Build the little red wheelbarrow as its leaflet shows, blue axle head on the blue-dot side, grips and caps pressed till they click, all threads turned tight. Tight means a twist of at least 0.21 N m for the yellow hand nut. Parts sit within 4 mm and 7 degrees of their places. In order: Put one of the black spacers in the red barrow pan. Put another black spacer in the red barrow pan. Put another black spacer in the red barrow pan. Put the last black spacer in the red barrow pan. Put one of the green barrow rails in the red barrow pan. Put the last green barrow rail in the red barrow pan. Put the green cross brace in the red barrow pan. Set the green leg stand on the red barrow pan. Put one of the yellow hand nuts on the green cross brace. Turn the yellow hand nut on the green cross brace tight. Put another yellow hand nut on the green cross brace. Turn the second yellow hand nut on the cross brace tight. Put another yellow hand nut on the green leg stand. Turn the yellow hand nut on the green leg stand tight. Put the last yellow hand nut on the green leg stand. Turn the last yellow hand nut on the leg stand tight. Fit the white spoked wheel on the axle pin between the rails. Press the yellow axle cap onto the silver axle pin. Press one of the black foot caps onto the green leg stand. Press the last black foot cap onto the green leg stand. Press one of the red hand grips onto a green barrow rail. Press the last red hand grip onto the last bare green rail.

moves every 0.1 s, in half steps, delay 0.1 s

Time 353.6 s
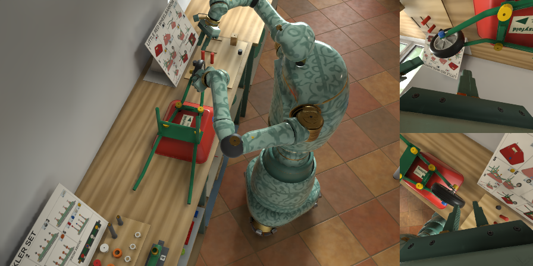C553 R503819614462590480452499588030e574793672 L495820562458564564433526430000e528800456

B508564449
B508565448
B508564448
B508561452
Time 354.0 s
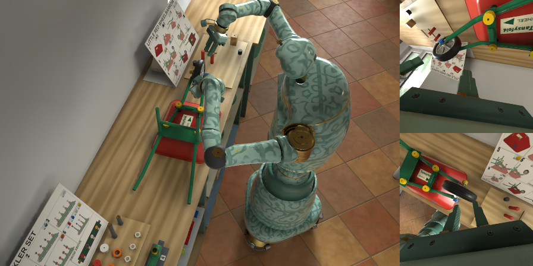C553 R512818604459590486466499594030e590793651 L495820553468564570424526441000e512800445

B507557456
B506548462
B505538470
B503528477
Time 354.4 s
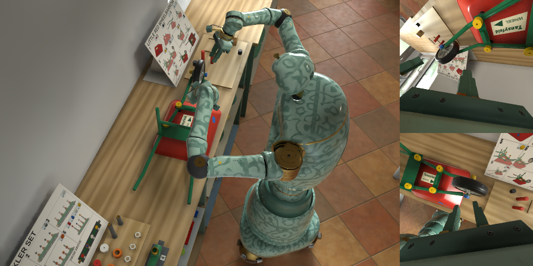C553 R516818595458590491477499597030e600793633 L494820547476563574417526450000e498800437

B501516487
hold
hold
hold
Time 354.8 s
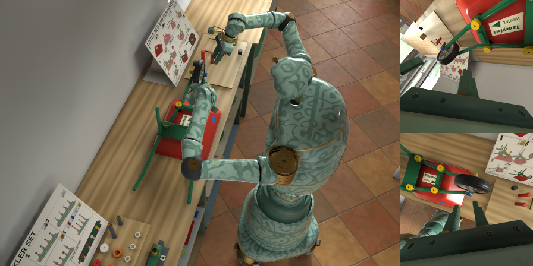C553 R517819594458590492479499598030e602793629 L494820546478564574416526452000e496800436

hold
hold
hold
hold
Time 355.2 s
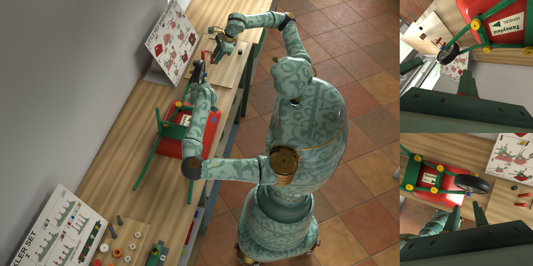C553 R517819594458590492479499598030e602793629 L494820546478564574416526452000e496800436

R516516533500512500500 L469506474499480475500
R534534565502524499508 L438512445499458448500
R544546587502532499500 L421516430498444430500
R544552600504536499500 L417518422498436423500
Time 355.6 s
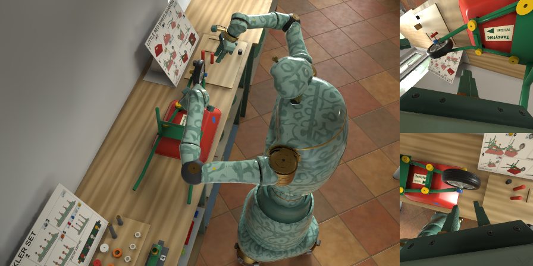C553 R523825606457590499494499600038e612797630 L483823537481571568444549433000e496802430

R534558607504540501500 L421520417496432424500
R519562607502544501500 L433518414493430427500
R500566606503548503500 L449518411490426430500
R481570604506550505500 L461518409489424434500
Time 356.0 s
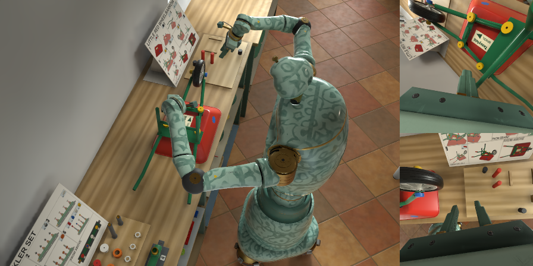C553 R527838629458590514525497597038e621801629 L468827518491582557516558420000e497803422

R462572597506550507500 L469518403485422436500
R443570588505548509500 L478518398483422436500
R426564574505546511500e420510503 L490518390482426439500
R412562562506544513500 L502520380481430443500
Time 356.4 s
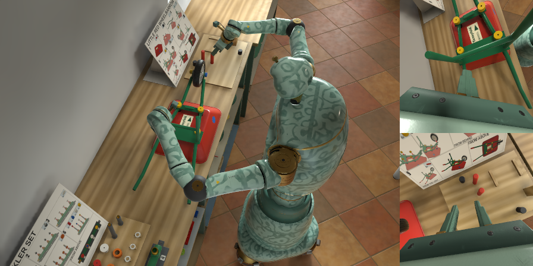C553 R517854649462587530558497582038e610803630 L463831496503589545578526443000e499802413

R400558550508540512500 L519520375484444455500e531512422
R401560540505534511500 L534520375488460468500
R420564526505526509500 L546516380493478483500
R448568515504518507500 L553514390
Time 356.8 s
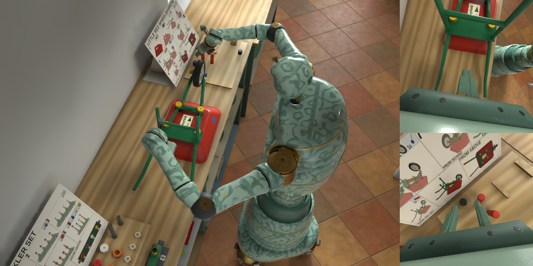C553 R498867658465584542576500565038e588809627 L469835470511591540596501471000e508804395

R475558507 L550512408
R490540501 L538510432
R495520497 L522506462
R497506497501500502500
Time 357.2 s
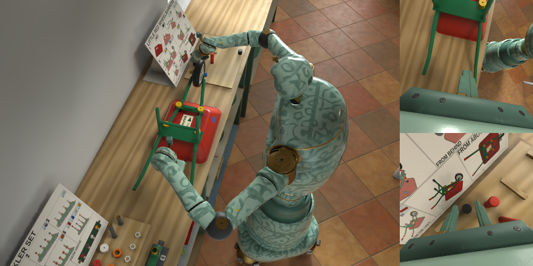C553 R494877659465583544579500562038e583814624 L477837455511591540596501472000e518805382

hold
hold
R502512499
R502524499
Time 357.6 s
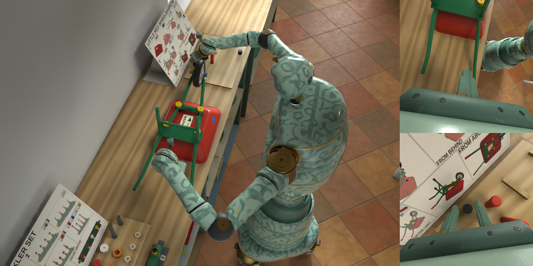C553 R494878659465582544579501562038e583815624 L477837455512591540596500471000e518805382

R500528500
R500522500
R501512498
R501502498500500500462
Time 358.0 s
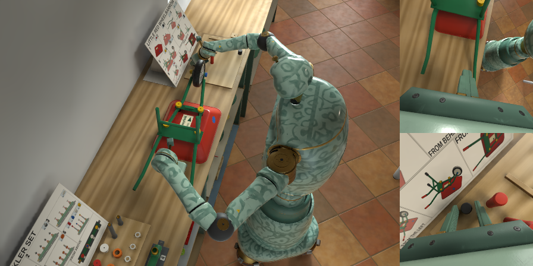C553 R494883659465582544579500562038e582817623 L477838455512591540596500471000e518805382

hold
hold
hold
R500492500
R500458500
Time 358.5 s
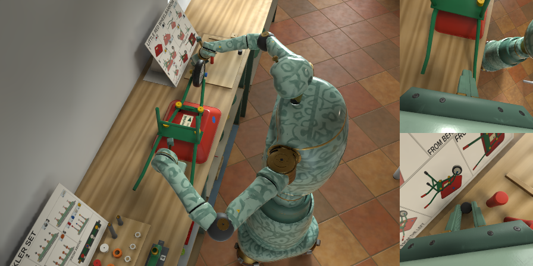C553 R494882659465582544579500562024e582817623 L477837455512591540596501471000e518805382

R502420499
R502390499500498500500
R502376499500496500500e512444511
R502372499499494498500
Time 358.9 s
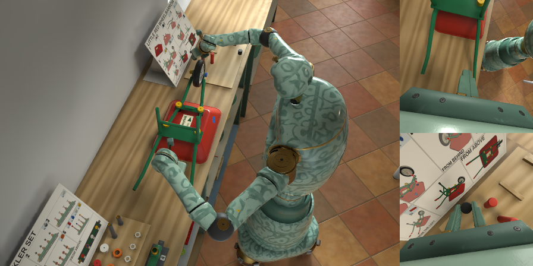C553 R494864659464582544578501562024e586807626 L477837455512591540596501471000e518805382

R499372498499494498500
R500370500499494498500
R499368498499494498500
R498370494499492498500
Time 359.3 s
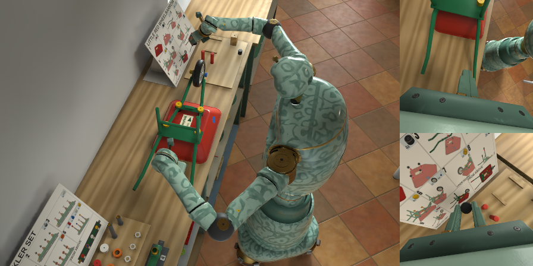C553 R494837659463583542575500566024e586797626 L477838455512591540596500471000e518805382

R497374488499492498500
R492376473499490498500
R488384453499486498500
R480404427498484499500
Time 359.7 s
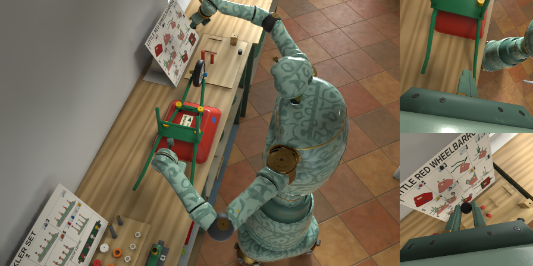C553 R493810654461583539570500571024e583785623 L477837455512591540596501471000e518805382

R474432404498482499500
R468464386499480498500
R466486379500480500500
R468498376498480501500
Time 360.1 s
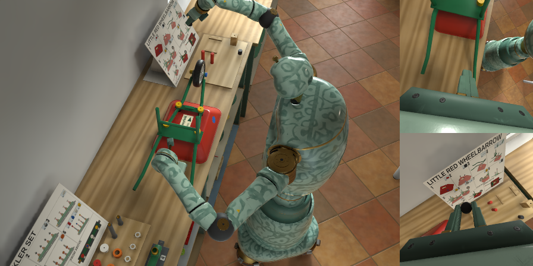C553 R487798633457584533560500580024e577779619 L477838455512591540596501471000e518805382

R468502376498480499500
R466500372498480499500
R467500374498480501500
R467500374498480501500
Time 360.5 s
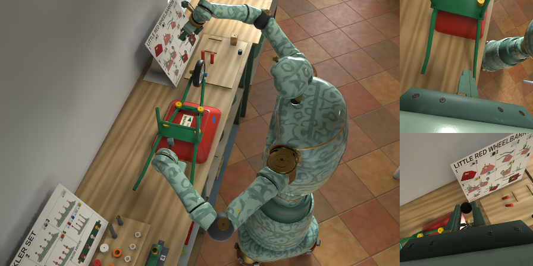C553 R479798606453584525548500588024e568778613 L477838455512591540596501471000e518805382

R467498374500480500500
R468498376501480502500
R467500374499480502500
R467500374499480502500
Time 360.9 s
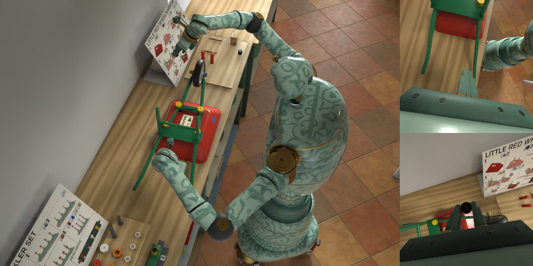C553 R472798579449584519534500594024e557776603 L477838455512591540596501471000e518805382

R467498374499480502500
R467498374501480502500
R467498374501480502500
R466498377499480504500
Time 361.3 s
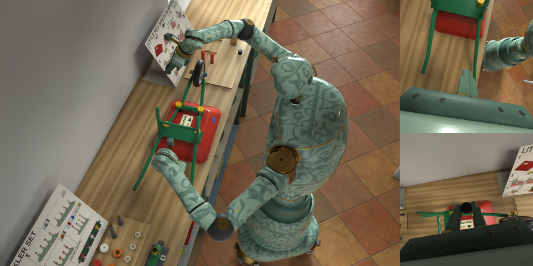C553 R464798552447584511520500598024e546774587 L477837455512591540596501471000e518805382

R468502376499480504500
R468514378501480504500
R472528390501482504500
R482546430499488504500
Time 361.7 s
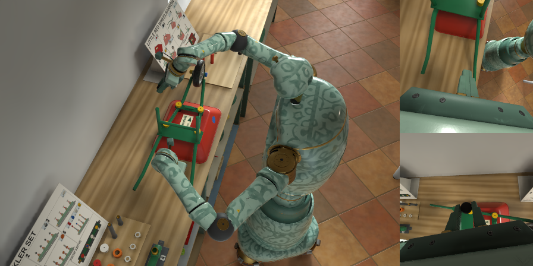C553 R457800525444583504506500600024e538776569 L477837455512591540596501471000e518805382

R493554475
R500538500
R501512504
hold
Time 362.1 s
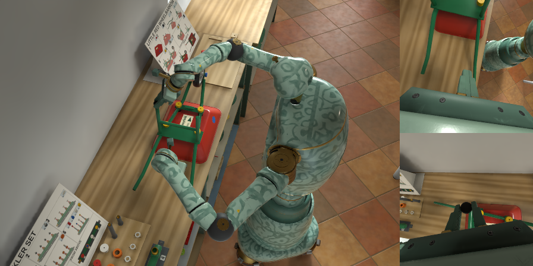C553 R455809519443582501502500600024e537781569 L477837455512591540596500471000e518805382

hold
hold
hold
hold
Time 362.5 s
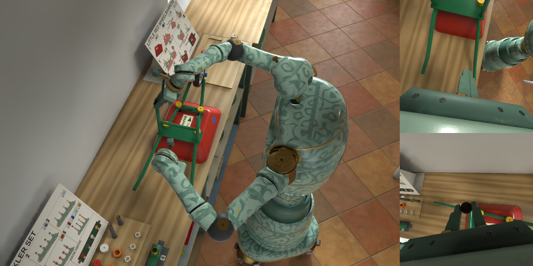C553 R455809519443582501502500600024e537781569 L477838455512591540596501471000e518805382

R502498501
hold
hold
hold
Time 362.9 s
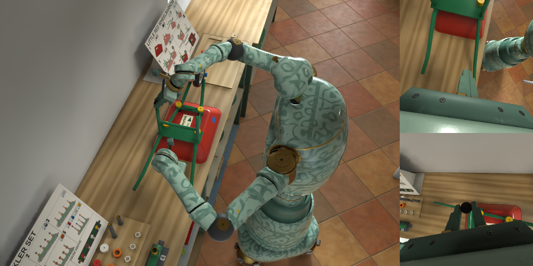C553 R455809520443582501502500600024e537781569 L477838455512591540596501471000e518805382

hold
R500508500
R500516500
R500518500
R500516500
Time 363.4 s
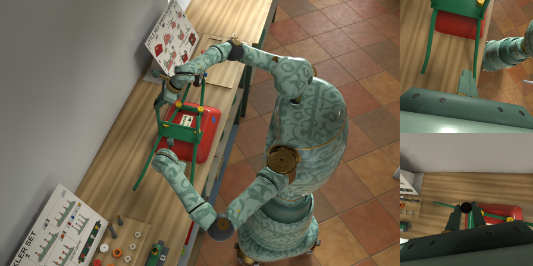C553 R455812520443582501502500600024e536782569 L477838455512591540596501471000e518805382

hold
hold
hold
hold
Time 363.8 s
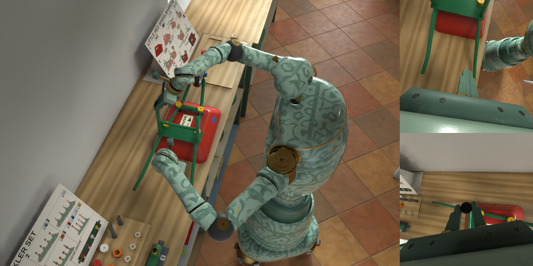C553 R455813520443582501502500600024e536783569 L477837455512591540596501471000e518805382

hold
hold
hold
R502510499
R502522499
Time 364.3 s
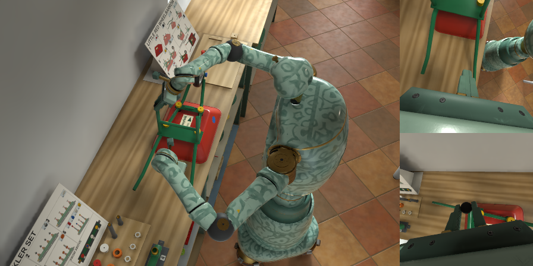C553 R455813520443582501502500600024e536783570 L477837455512591540596501471000e518805382

R502524499
R502518499
hold
hold
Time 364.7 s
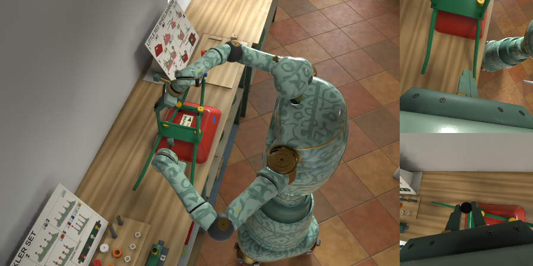C553 R455816520442581501502500600024e536785570 L477837455512591540596501471000e518805382

R502512499
hold
R502510499
R502502499
R502494499
R502492499
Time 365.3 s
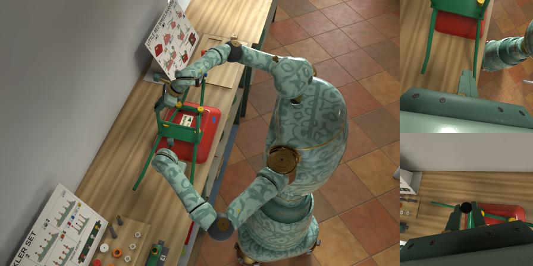C553 R455816520443582501502500600024e536784570 L477838455512591540596500471000e518805382

hold
hold
R502494499
R502498499501500502514
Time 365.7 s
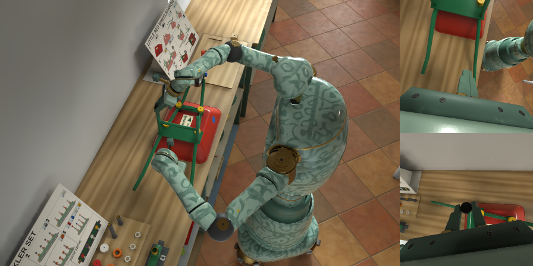C553 R455816520443582501502500600024e536784570 L477837455512591540596501471000e518805382

hold
hold
hold
R502496501
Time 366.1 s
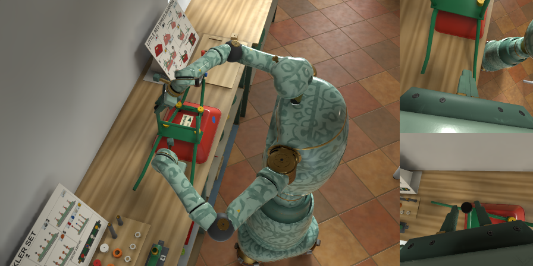C553 R455816519443582501502500600038e536784570 L477837455512591540596501471000e518805382

R510464505
R521436515
R555452538501498498500
R588490564501496496500
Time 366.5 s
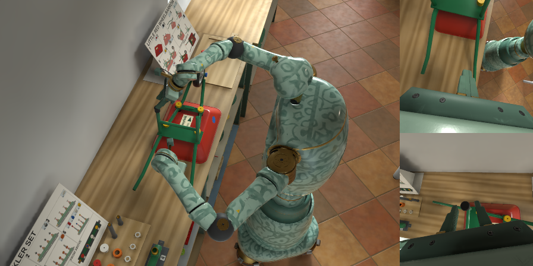C553 R461807523443582501502499600038e539779575 L477838455512591540596501471000e518805382

R600518577500496494500
R602530578500496492500
R601536574500496492500
R600540577500496494500
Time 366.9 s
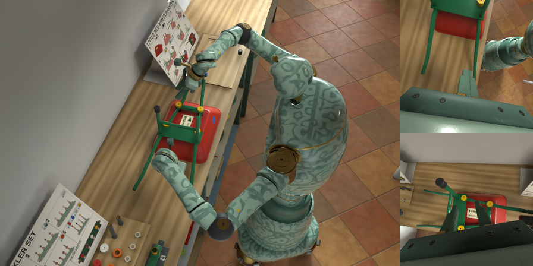C553 R482812539446584499498500600038e551781598 L477838455512591540596501471000e518805382

R597542582502496491500
R594542585502496491500
R591542588502496491500
R587542589502496491500
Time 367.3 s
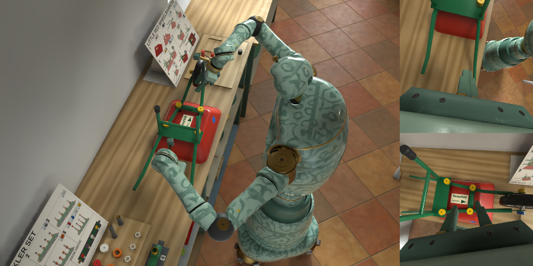C553 R501821557449586498495499600038e569787617 L477837455512591540596501471000e518805382

R582542595500496492500
R578542596500496492500
R576542596
R573542599502496493500
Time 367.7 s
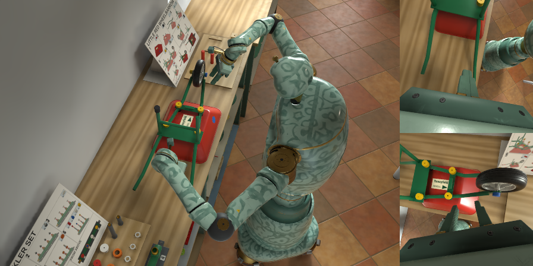C553 R518830577453588497493499600038e595795628 L477837455512591540596501471000e518805382

R570540602502496491500
R566540604500496492500
R562542605500496494500
R560540605501496496500
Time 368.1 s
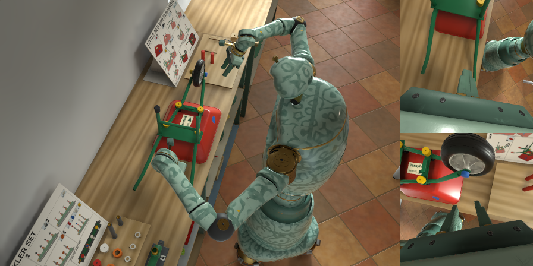C553 R532839599457590496489499599038e622800629 L477837455512591540596501471000e518805382

R557538608501498496500
R553538607501498496500
R547538611501498496500e552508485
R544538614e540512486
